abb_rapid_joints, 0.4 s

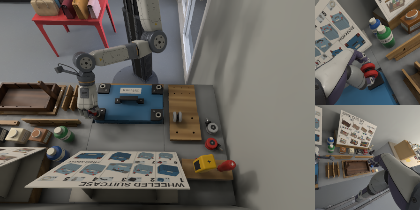R joints 114 10 -87 110 -102 95 -81, 442 66 467, 0 0 -100, 100 0 0, 96, tips 15 -12 123, 21 106 124, 4 106 125, -13 107 122, -28 104 102. L joints 12 26 -15 99 -2 -80 54, 548 331 82, 1 0 -100, -80 -60 -1, 29, tips 15 -23 124, 25 -67 125, 7 -67 125, -10 -43 56, -22 -42 51. Torso joints 820. Base. Camera 618 762 723, -38 -30 -87, -63 78 1
T_ROB_R: MoveAbsJ [113.8,10.2,-86.8,109.7,-102.0,95.1,-81.4], vmax, fine, tool0;
T_ROB_R: g_MoveTo 96.0;
T_ROB_R: Set_thumb [14.9,-12.0,123.1];
T_ROB_R: Set_index [21.1,105.6,124.2];
T_ROB_R: Set_middle [3.9,106.3,125.3];
T_ROB_R: Set_ring [-12.6,106.7,121.6];
T_ROB_R: Set_little [-28.2,104.3,102.2];
T_ROB_L: MoveAbsJ [11.7,25.7,-15.0,98.5,-1.9,-79.9,54.2], vmax, fine, tool0;
T_ROB_L: g_MoveTo 29.5;
T_ROB_L: Set_thumb [15.0,-22.6,124.0];
T_ROB_L: Set_index [24.7,-67.0,125.2];
T_ROB_L: Set_middle [7.3,-67.1,125.0];
T_ROB_L: Set_ring [-10.0,-43.1,56.2];
T_ROB_L: Set_little [-22.2,-41.8,51.3];
Set_torso [819.8];
Set_base [0.0,0.0,0.0];

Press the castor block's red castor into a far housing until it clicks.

T_ROB_R: MoveAbsJ [114.0,10.3,-86.6,109.9,-101.8,95.2,-81.3], vmax, fine, tool0;
T_ROB_L: MoveAbsJ [11.8,25.9,-14.7,100.2,-1.2,-82.2,53.5], vmax, fine, tool0;
T_ROB_L: g_MoveTo 14.8;
T_ROB_L: Set_thumb [19.4,-60.8,109.2];
T_ROB_L: Set_index [21.8,-48.9,118.8];
T_ROB_L: Set_middle [5.4,-48.7,117.6];
T_ROB_L: Set_ring [-10.2,-42.4,55.7];
T_ROB_L: Set_little [-21.3,-41.4,51.3];
Set_torso [819.0];
Set_base [0.1,-0.2,0.0];
